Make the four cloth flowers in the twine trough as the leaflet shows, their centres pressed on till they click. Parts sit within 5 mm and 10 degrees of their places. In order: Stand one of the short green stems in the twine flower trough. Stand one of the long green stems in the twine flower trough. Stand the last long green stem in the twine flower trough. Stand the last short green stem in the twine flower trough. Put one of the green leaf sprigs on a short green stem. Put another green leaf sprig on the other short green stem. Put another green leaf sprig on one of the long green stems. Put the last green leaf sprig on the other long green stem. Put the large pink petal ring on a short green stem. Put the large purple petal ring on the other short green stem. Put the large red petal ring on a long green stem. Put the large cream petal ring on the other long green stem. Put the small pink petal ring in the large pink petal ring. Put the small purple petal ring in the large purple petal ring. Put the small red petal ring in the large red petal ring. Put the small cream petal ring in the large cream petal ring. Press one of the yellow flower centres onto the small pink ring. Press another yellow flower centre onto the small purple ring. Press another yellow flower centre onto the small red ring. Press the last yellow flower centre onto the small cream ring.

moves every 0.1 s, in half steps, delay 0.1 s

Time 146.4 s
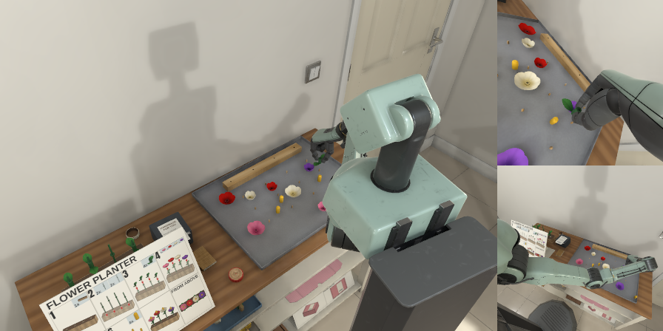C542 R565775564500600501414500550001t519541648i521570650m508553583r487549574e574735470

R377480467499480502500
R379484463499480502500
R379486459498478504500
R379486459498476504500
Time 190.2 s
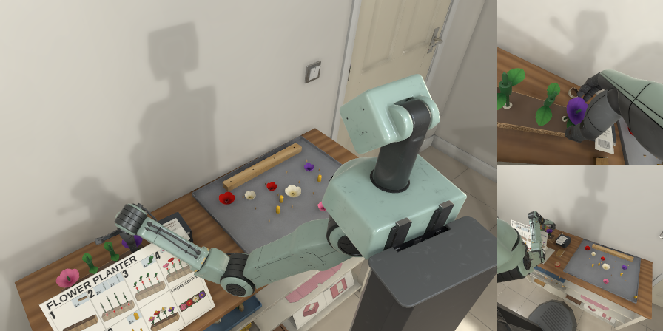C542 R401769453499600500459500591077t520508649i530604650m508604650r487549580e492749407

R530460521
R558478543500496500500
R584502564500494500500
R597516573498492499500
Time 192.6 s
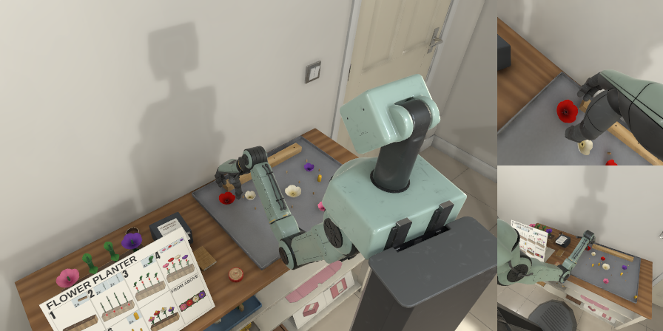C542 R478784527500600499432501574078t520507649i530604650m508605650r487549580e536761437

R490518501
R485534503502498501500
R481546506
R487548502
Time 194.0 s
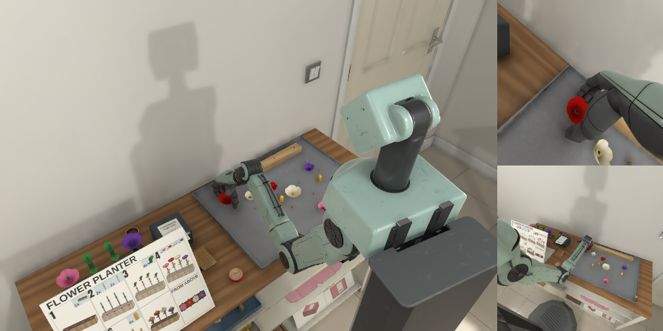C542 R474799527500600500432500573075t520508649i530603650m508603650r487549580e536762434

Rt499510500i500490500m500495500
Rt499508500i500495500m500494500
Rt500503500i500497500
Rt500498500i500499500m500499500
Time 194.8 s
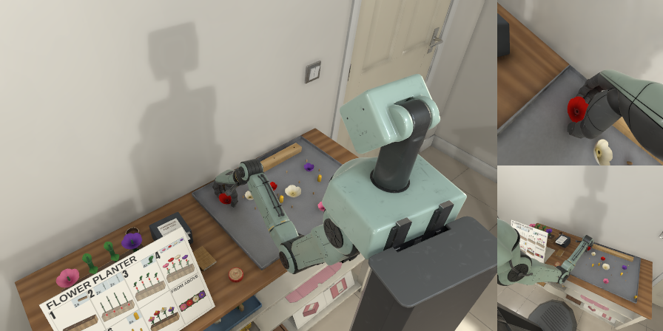C542 R474799527500600500432500573055t520518648i530592650m508593649r487549577e536762434

Rt500503500m500498500r500501498
R500496500t500504500i500497500m500498500r500501498
R500486500
R500474500i500497500
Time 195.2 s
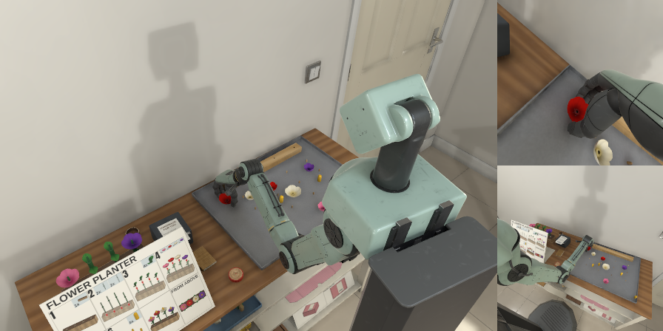C542 R474799527500600500432500573054t519518649i531591650m508592650r487550574e536762434

R500460500
R500458500
R500468500
R500482500
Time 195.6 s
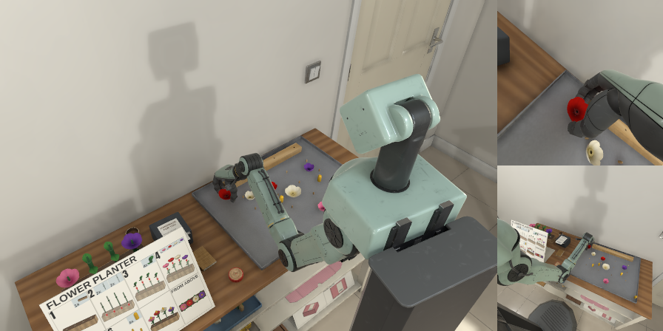C542 R474790527500600500432499573053t519519649i531590650m508591650r487550574e535761436

Rt500502500r500500501
Ri500499500
Rt500501500r500499502
Rr500499502
R496498495m500501500r500499502
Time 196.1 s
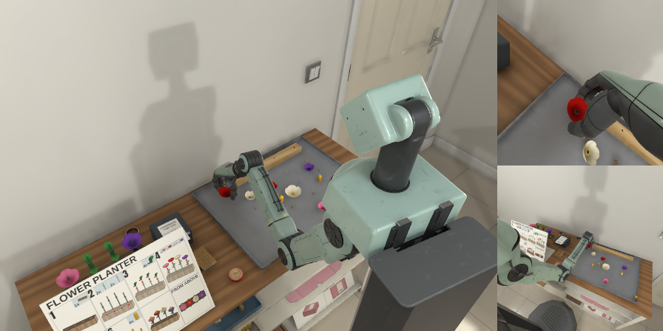C542 R474789527500600500432500573053t519519649i531590650m508591650r487549576e535761436

R488494489r500500502
R475486475
R460478460501502498500m500499500
R442470443501504498500r500500501
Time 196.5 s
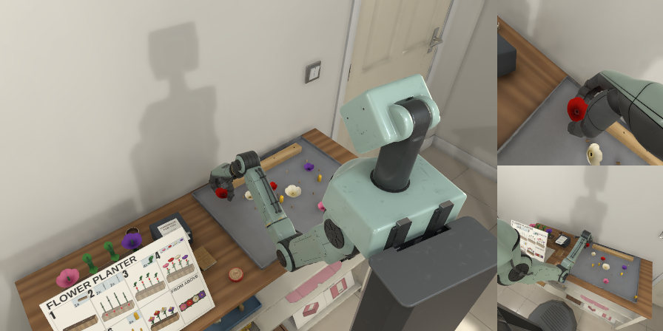C542 R471787524500600500432500573053t519519649i531590650m508592650r487549577e534761435

R426462430498506499500
R419456424498508499500t501500500
R418452421500508500500
R416452420500508500500
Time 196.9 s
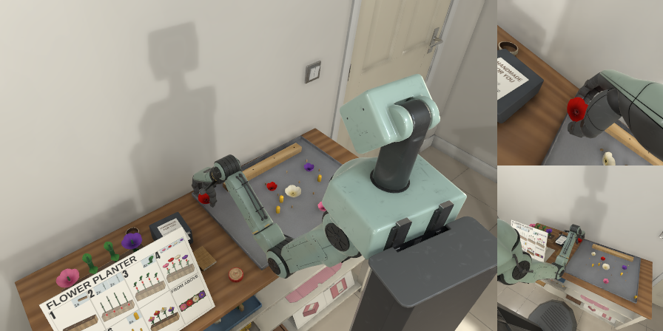C542 R454778508500600501436500577053t520519649i531590650m508591650r487549578e527761430

R416452420500510500500t500501500
R413454421497512501500
R413458421497512501500
R414458419500510500500
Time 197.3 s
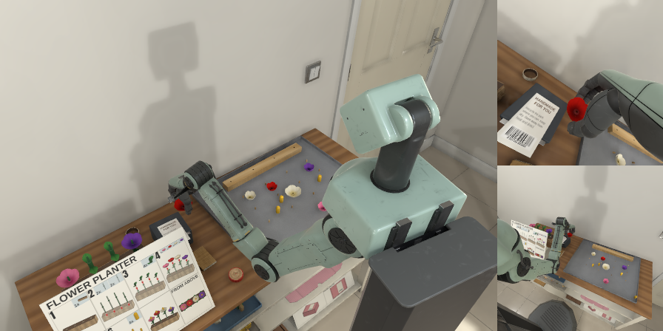C542 R436768490500600500443500582053t520518649i531590650m508591650r487549578e515759425

R414460419500510500500
R413460418498512499500
R414462416498512499500
R414464416500510500500
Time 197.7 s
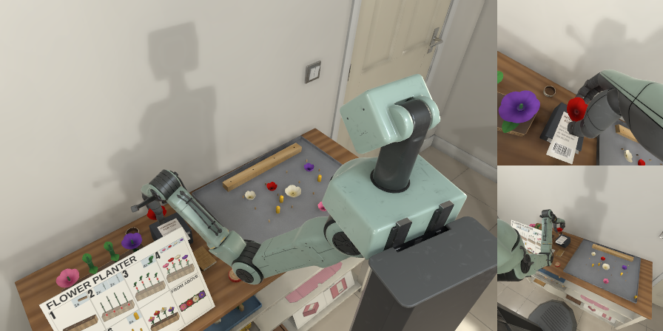C542 R416759472500600500450500587053t520518649i531590650m508591650r487549578e501752419

R415464417500510500500
R416464416500510500500
R417464414499508502500
R418466412499508502500
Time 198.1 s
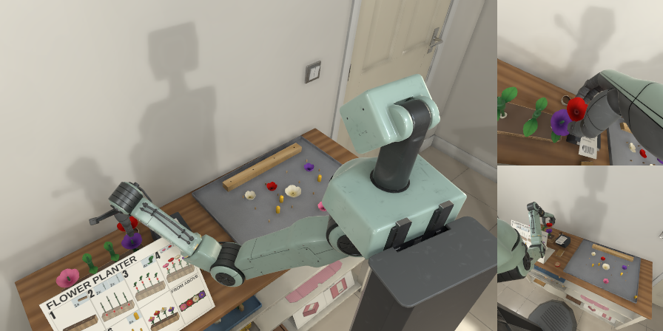C542 R395750451501600500458500591053t520518649i531590650m508591650r487549578e482739409

R419466415500508500500
R427468421500506500500
R438470434
R453478452499502502500
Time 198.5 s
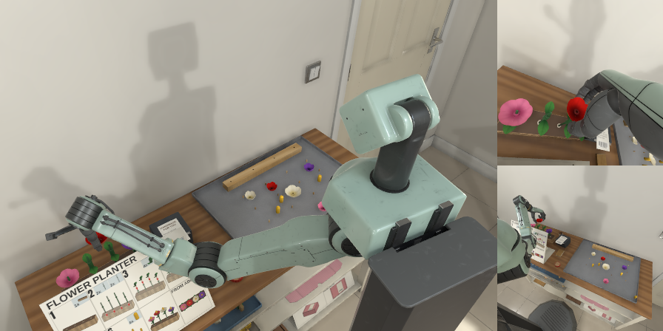C542 R381744436501600500463501593053t520518649i531590650m508591650r487549578e473728401

R471484470
R485492485
hold
R498498499
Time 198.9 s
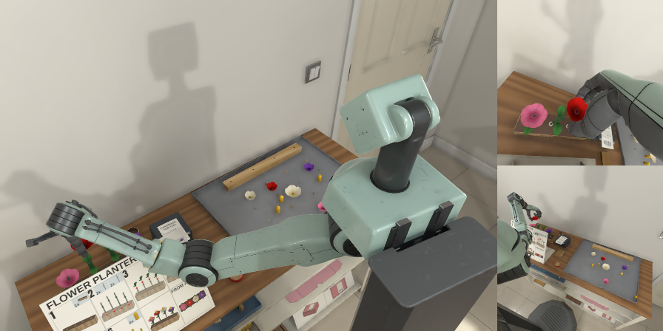C542 R375742430501600499463501593053t520518649i531590650m508591650r487549578e467720397

R500498500
hold
R500506500
R498514499502502501500
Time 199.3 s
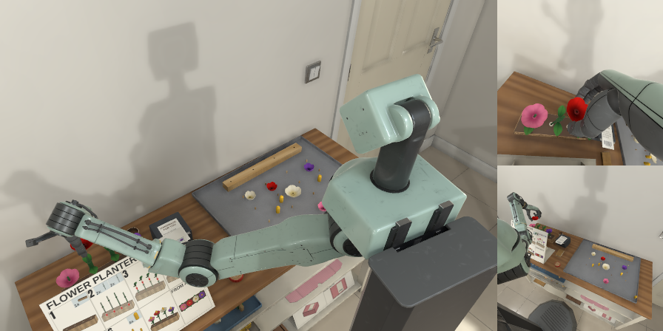C542 R375742430501600499463501593053t520518649i531590650m508591650r487549578e468721397

R497526496
R494536494
R496538495
R497532496
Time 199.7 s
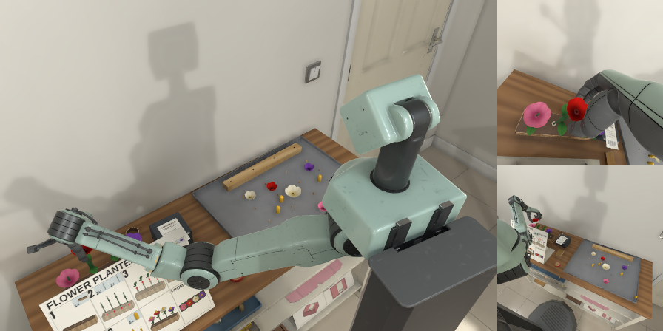C542 R374749429500600500464500593053t520518649i531590650m508591650r487549578e469723396

R496524498501500503500
R499518502
R501512503
R502510505
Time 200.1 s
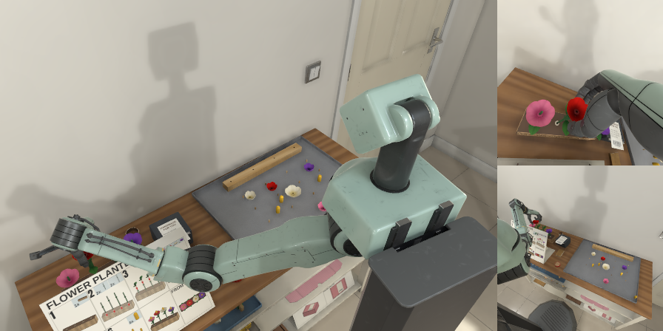C542 R373753429499600501464499593053t520518649i531590650m508591650r487549578e470724396

R502510505
R503510504
R502506501
hold
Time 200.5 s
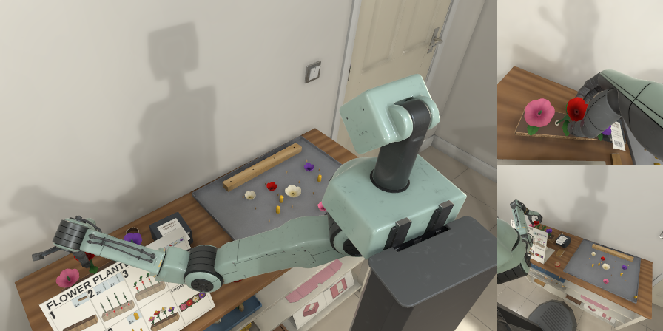C542 R374755430499600500464499593053t520518649i531590650m508591650r487549578e470725397

hold
R500504500
R500512500
R500518500
R498518499
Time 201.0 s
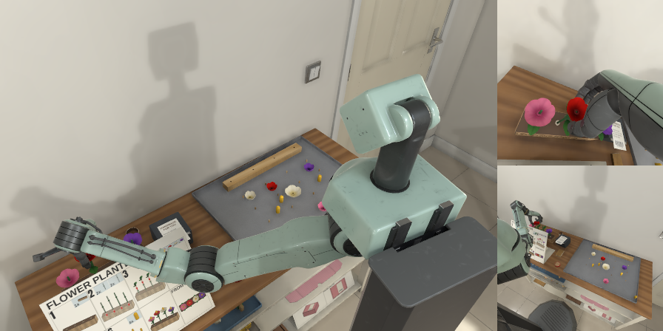C542 R374757430499600500464499593053t520518649i531590650m508591650r487549578e471726397

R500514500
R501512498
hold
R500502500
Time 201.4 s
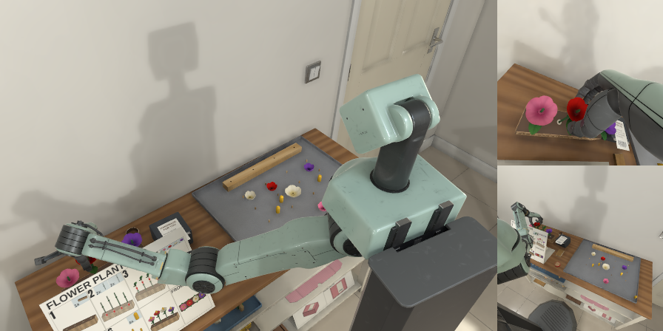C542 R373760429499600500464499593053t520518649i531590650m508591650r487549578e471727396

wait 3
Rt500499500i500499500
Ri500501500m500501500
Rt500499500
Rt500499500i500502500m500502500
Rt500498500i500502500m500502500
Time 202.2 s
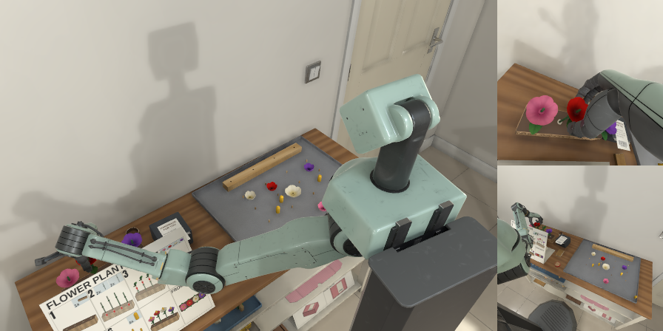C542 R373760429499600500464499593055t520517649i531591650m508592650r487549578e471727396

Rt500495500i500505500m500505500
Rt500492500i500510500m500508500r500500501
Rt500492500i500511500m500510500
Rt500496500
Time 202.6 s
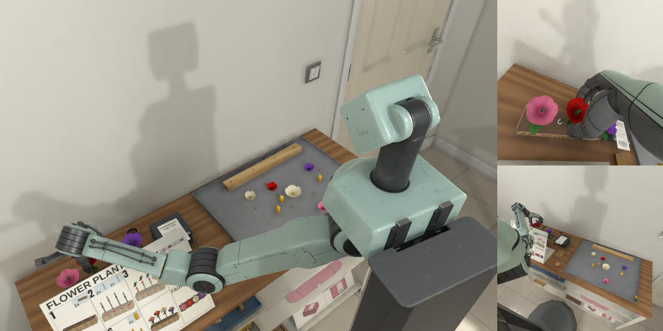C542 R373760429499600500464499593072t520510649i531601650m508600650r487549579e471727396

Ri500503500m500503500r500500501
hold
hold
hold
R502488501t500499500i500501500m500501500
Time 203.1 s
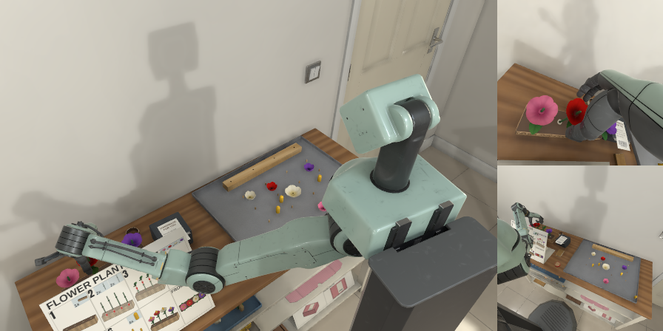C542 R373760429499600500464499593076t520509649i531604650m508604650r487549580e471727396

R502474501
R507450504
R517436511
R543444530498502499500
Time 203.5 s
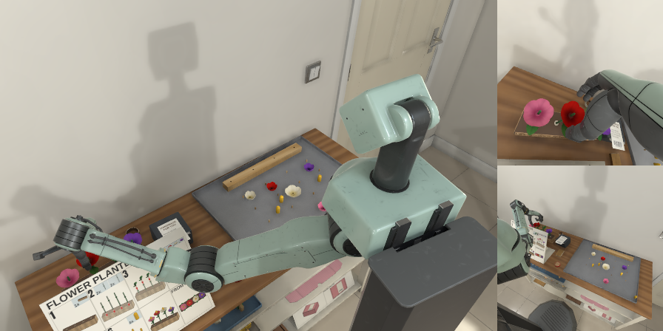C542 R375751430499600501464499593078t519508649i531605650m508604650r487549580e470726397

R569462549498504499500
R589482562
R599496570501504498500
R604506573501506498500
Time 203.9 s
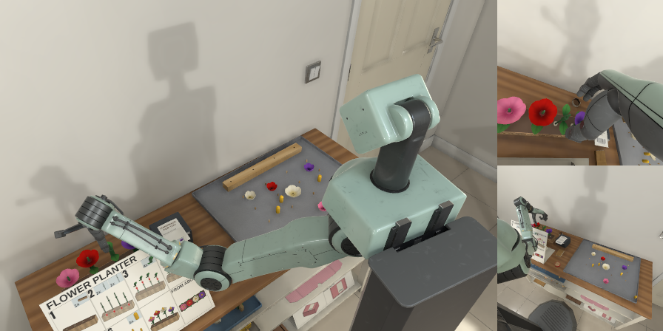C542 R393745443498600500466499594078t520508649i531605650m508604650r487549580e479736404

R605512571499506497500
R606518569499506497500
R606520569499506497500
R606524569500506496500
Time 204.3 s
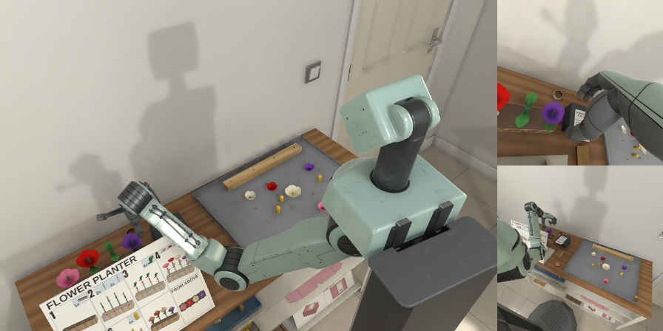C542 R413748456498600500470499595078t520508649i531605650m508604650r487549580e488745409

R606526569500506496500
R605526566499508497500
R606528565501508498500
R606530565501508498500
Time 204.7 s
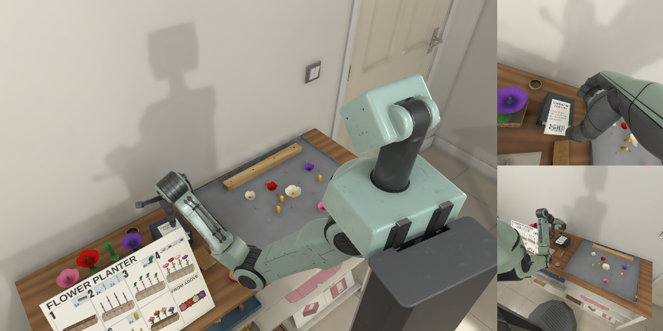C542 R439754473499600500475500597078t520508649i531605650m508604650r487549580e506757417

R604530564499508497500
R603530561499508497500
R603532561500508500500
R605532562500508500500
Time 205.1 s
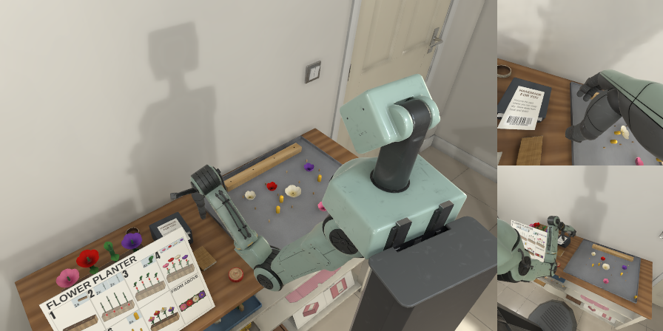C542 R459760485500600500480500598078t520508649i531605650m508604650r487549580e517762419

R606532560501506498500
R603534561501506498500
R603534561501508498500
R603532561501508498500
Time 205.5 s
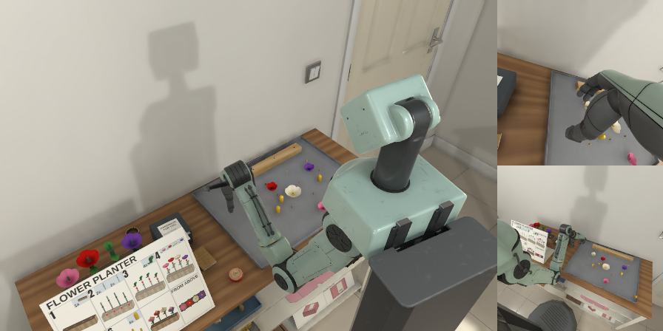C542 R485768500500600499486501599078t520508649i531605650m508604650r487549580e534767420

R603532561501506498500
R603532561501506498500
R602530563502506501500
R603528561502506501500
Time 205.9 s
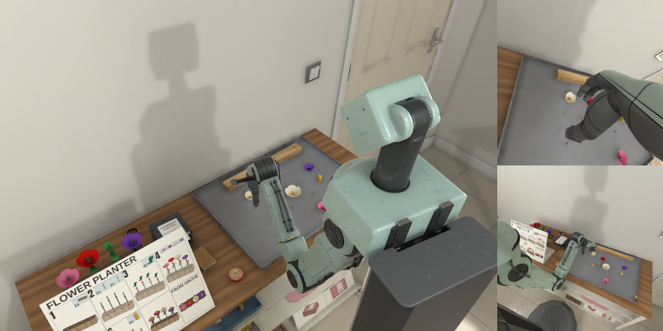C542 R505774512500600499489501599078t520508649i531605650m508604650r487549580e541768421

R605528562501506498500
R605528562501506498500
R604526559
R593522551503504499500
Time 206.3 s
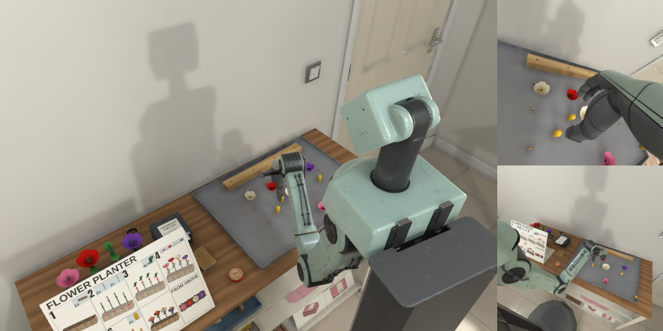C542 R531781527500600498493501600078t520508649i531605650m508604650r487549580e551768426

R577516542
R554510530
R533506518
R518504510501502498500
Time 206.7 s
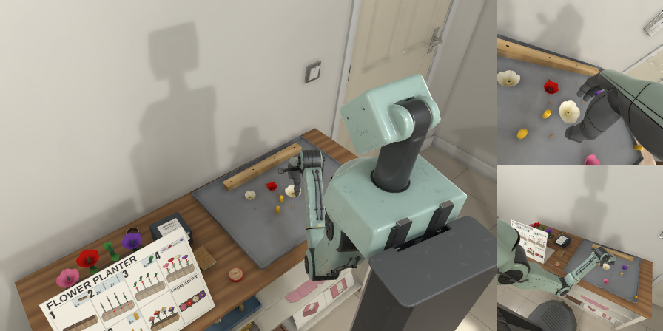C542 R544784534500600499495501600078t520508649i531605650m508604650r487549580e555767429

hold
hold
hold
hold
